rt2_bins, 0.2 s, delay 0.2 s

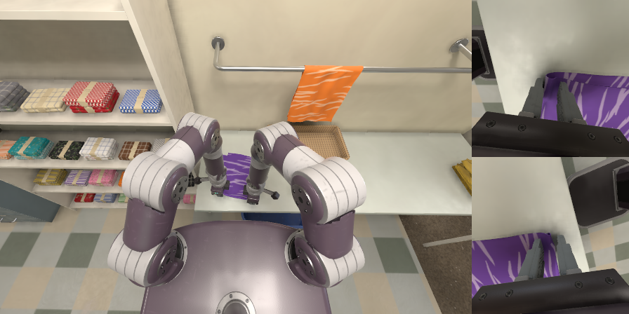R 327 -78 19, 2 0 -100, -98 18 -2, 25. L 365 73 17, 3 -1 -100, 98 -18 3, 26. Base. Head 0 57. Camera 14 0 877, 54 0 -84, 0 -100 0

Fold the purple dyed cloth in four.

0 125 129 128 128 128 128 163 126 129 128 128 128 128 164 128 128 128 128 128
